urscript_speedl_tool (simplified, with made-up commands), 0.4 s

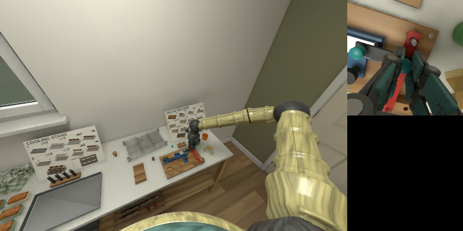R 152 775 616, 0 100 1, 92 0 40, 13. Base. Camera 864, 0 60 80, 100 0 0

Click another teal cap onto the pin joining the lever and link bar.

speedl(in_tool([-0.002, 0.001, 0.007, 0.00, 0.00, 0.00]), a=5)
rq_move(197)
set_base([0.000, 0.000, 0.000])
